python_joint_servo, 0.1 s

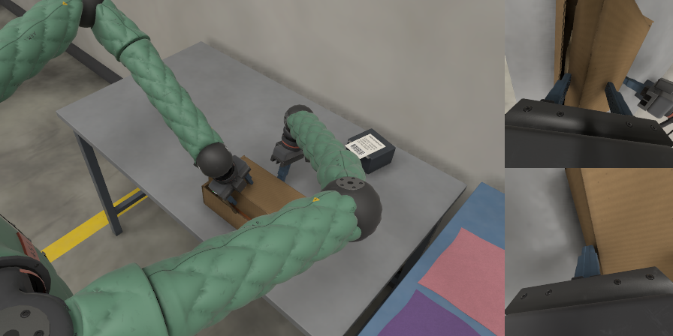R joints 81 14 -106 66 103 -81 -41, 853 17 73, -31 -1 -95, -95 -1 31, 0. L joints 98 26 -125 117 52 -63 17, 696 35 129, 42 1 -91, 91 2 42, 64. Torso joints 813. Base. Camera 139 -551 1052, 50 49 -72, 70 -71 1
right.servo_j([1.420, 0.242, -1.852, 1.153, 1.804, -1.415, -0.713])
right.gripper.move(0.000)
left.servo_j([1.709, 0.461, -2.189, 2.046, 0.908, -1.096, 0.291])
left.gripper.move(0.064)
torso.move(0.813)
base.move(0.000, 0.000, 0.000)

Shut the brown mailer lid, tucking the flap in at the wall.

right.servo_j([1.418, 0.242, -1.853, 1.152, 1.804, -1.414, -0.714])
right.gripper.move(0.002)
left.servo_j([1.693, 0.459, -2.195, 2.053, 0.844, -1.110, 0.329])
torso.move(0.814)
